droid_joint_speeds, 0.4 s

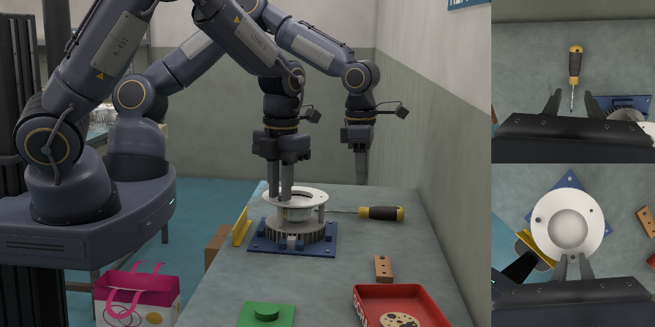R joints -17 41 14 101 -34 54 -2, 431 -25 110, 0 0 -100, 82 -58 0, 22. L joints -1 50 8 73 -31 60 15, 593 172 99, 5 0 -100, -12 -99 0, 44. Torso joints 505. Base. Camera 543 -1013 415, -17 95 -24, 98 18 0

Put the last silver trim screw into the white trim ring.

[0.06, -0.05, 0.04, -0.29, 0.09, 0.29, -0.22, 0.80, 0.00, 0.00, 0.00, -0.01, 0.00, 0.00, 0.00, 0.60, 0.000, 0.000, 0.000, 0.000]
